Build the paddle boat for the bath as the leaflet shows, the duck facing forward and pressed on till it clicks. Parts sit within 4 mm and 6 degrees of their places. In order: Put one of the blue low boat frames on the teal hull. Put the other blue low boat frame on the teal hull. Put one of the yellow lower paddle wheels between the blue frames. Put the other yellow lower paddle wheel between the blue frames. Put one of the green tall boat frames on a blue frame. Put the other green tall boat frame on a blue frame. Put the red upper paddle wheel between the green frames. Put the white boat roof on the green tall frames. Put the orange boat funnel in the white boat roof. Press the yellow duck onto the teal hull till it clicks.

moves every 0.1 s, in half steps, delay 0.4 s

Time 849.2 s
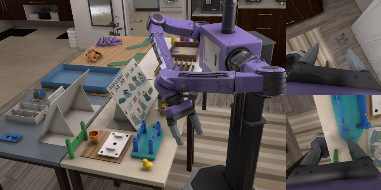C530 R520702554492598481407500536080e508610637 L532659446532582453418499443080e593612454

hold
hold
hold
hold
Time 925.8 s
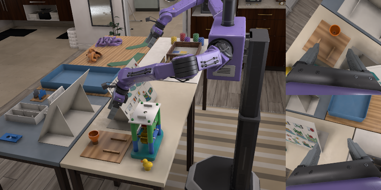C530 R495662698443582492486500599080e600598737 L440696547450587493488501599080e529617505

L479550497499494506500
L492530498
hold
hold
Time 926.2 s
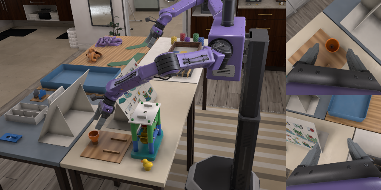C530 R494662698443582492486500599080e600598737 L421710547446582484472501596080e514623522

hold
L496516495500500500497
L490528490
L485544489
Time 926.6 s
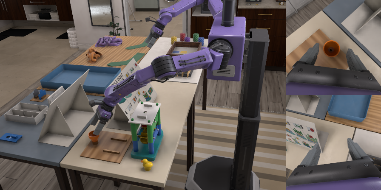C530 R494662698443582492486500599080e600598737 L419717547444581482469500595080e512627526

L484548491
L488542493
L493528496
L497514498
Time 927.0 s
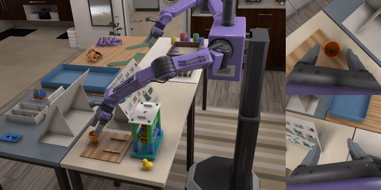C530 R495662698443582492486500599080e600598737 L418719546444581482469500595077e511629526

hold
hold
L499502502500500500460
L499502502500500500460
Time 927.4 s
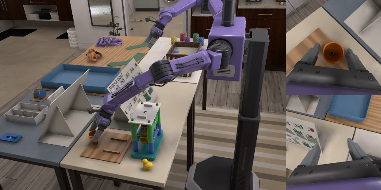C530 R494662698443582492486500599080e600598737 L415726545444581482469500595077e510634530

L500502500500500500460
L500504500500500500490
L498504499500500500490
L500504500500500500490
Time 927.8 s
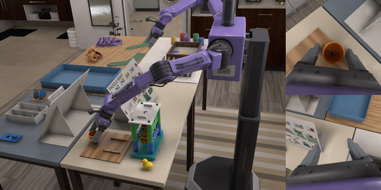C530 R494662698443582492486500599080e600598737 L415727545444581482469500595070e510635530

hold
hold
hold
hold
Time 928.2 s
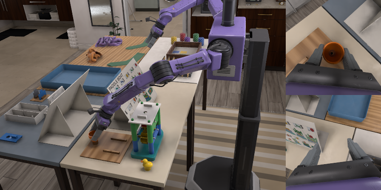C530 R495662698443582492486500599080e600598737 L415727545444581482469500595056e510635530

L498486499
L498464499
L497428501500502500500
L500400500500508500500
L501376503500518500500
L503364502500528500500
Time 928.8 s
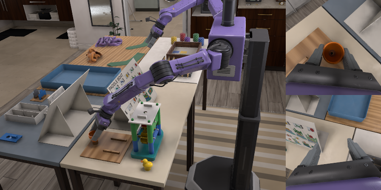C530 R494662698443582492486500599080e600598737 L415726545444581482469500595056e510634530

L512362503501536498500
L524362502501540498500
L544370500501544498500
L564378497500548500500
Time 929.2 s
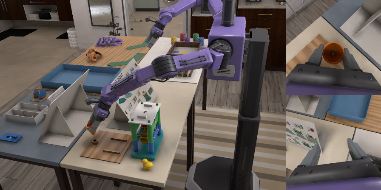C530 R494662698443582492486500599080e600598737 L415709545443581484474500597056e513625523

L590398492500552500500
L610418489500554500500
L627446488501554498500
L636470488501552498500
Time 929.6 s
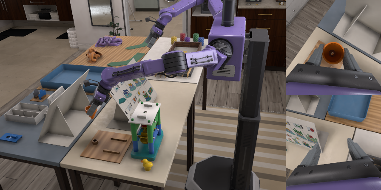C530 R494662698443582492486500599080e600598737 L419684545441581498497500600056e523616511

L642488489501552498500e606650459
L643500488501550498500
L646510482499546497500
L642516482499540497500
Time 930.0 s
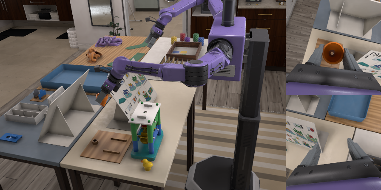C530 R495662698443582492485500599080e600598737 L438668543443580517530501595056e543624493

L627524483499534497500
L606530485499526497500
L573534489499518497500
L542534494499512497500
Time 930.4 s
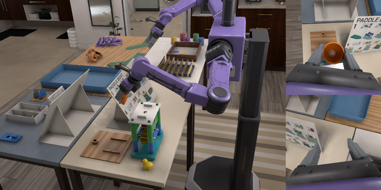C530 R494662698443582492486500599080e600598737 L464666541451580534558500582056e563651488

L517526498
L505514499
hold
hold
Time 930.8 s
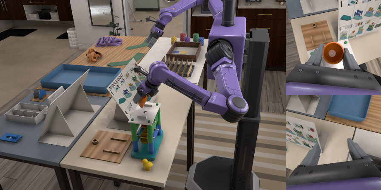C530 R495662698443582492486500599080e600598737 L484670538458580542571500570056e580662491

hold
L500504500
L500510500
L500514500498500499500
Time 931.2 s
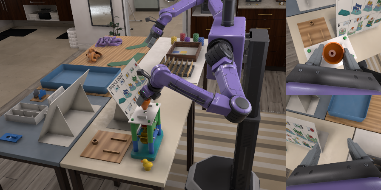C530 R494662698443582492486500599080e600598737 L486673538460581543573500568056e583663492

L502516501
L502516501
L500516500
L500516500
L500514500
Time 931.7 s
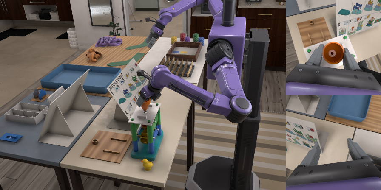C530 R494662698443582492486500599080e600598737 L486674538460581543573500568056e583663492

L500514500
L500512500
L500512500
L500512500
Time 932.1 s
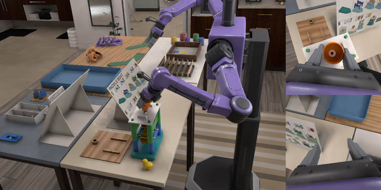C530 R494662698443582492486500599080e600598737 L486677538460581543573500568056e584663492

L500514500
L500512500
hold
hold
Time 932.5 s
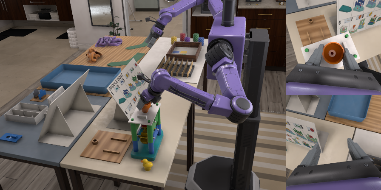C530 R494662698443582492486500599080e600598737 L486679538460581543573500568056e584664492

hold
L500502500500500500512
hold
hold
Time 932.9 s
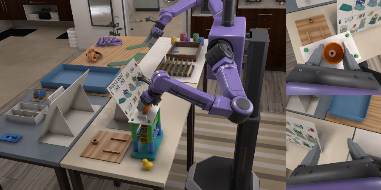C530 R495662698443582492486500599080e600598737 L486681538460581543573500568056e585664492

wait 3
L504486498
L508468491500500500512
L509444473498498496500
L504432449492494491500
